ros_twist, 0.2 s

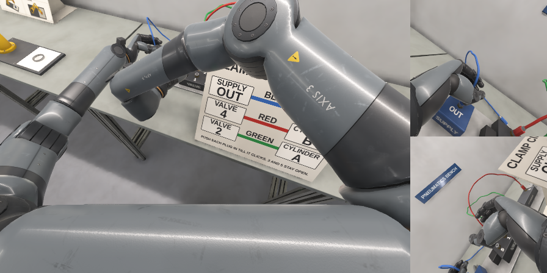R 615 104 209, 99 16 -4, 16 -98 5, 43, tips 17 17 123, 26 76 124, 6 76 125, -13 40 67. L 783 194 118, 34 -88 -33, -94 -33 -8, 6, tips 17 -35 123, 25 -58 124, 6 -56 125, -13 -41 67. Base. Head 0 62. Camera 115 0 559, 47 0 -88, 0 -100 0

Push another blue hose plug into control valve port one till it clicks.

right_twist: {linear: {x: 0.000, y: 0.000, z: 0.000}, angular: {x: 0.00, y: 0.00, z: 0.00}}
right_gripper: {position: 0.043}
right_thumb: {thumb_x: 0.000, thumb_y: 0.000, thumb_z: 0.000}
right_index: {index_x: 0.000, index_y: 0.000, index_z: 0.000}
right_middle: {middle_x: 0.000, middle_y: 0.000, middle_z: 0.000}
right_ring: {ring_x: 0.000, ring_y: 0.000, ring_z: 0.000}
left_twist: {linear: {x: 0.000, y: 0.000, z: 0.000}, angular: {x: 0.00, y: 0.00, z: 0.00}}
left_gripper: {position: 0.000}
left_thumb: {thumb_x: 0.000, thumb_y: -0.012, thumb_z: 0.000}
left_index: {index_x: -0.002, index_y: 0.020, index_z: 0.001}
left_middle: {middle_x: 0.000, middle_y: 0.016, middle_z: 0.000}
left_ring: {ring_x: 0.000, ring_y: 0.000, ring_z: 0.000}
cmd_vel: {linear: {x: 0.000, y: 0.000}, angular: {z: 0.00}}
head: {pan: 0.00, tilt: 0.00}
